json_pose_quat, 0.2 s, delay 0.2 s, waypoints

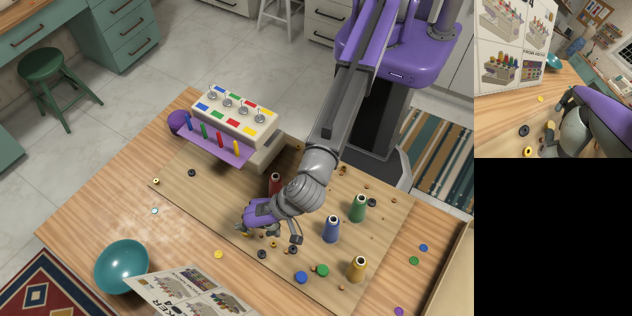R 825 19 117, 0 -1 -100, 45 -89 1, 18, tips 17 22 105, 17 74 105, 7 36 86, -8 31 78, -18 32 70. Base. Camera 1132 288 1037, -42 -40 -81, -56 82 -11
{"arm": {"position": [0.825, 0.019, 0.117], "rotation": [0.005, 0.973, 0.232, 0.001], "gripper": 0.018, "thumb": [0.017, 0.022, 0.105], "index": [0.017, 0.074, 0.105], "middle": [0.007, 0.036, 0.086], "ring": [-0.008, 0.031, 0.078], "little": [-0.018, 0.032, 0.070]}, "base": [0.000, 0.000, 0.000]}

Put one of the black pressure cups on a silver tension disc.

{"arm": {"position": [0.834, 0.029, 0.075], "rotation": [0.004, 0.967, 0.254, 0.007], "index": [0.017, 0.073, 0.105], "little": [-0.018, 0.033, 0.070]}, "base": [0.000, -0.001, 0.001]}
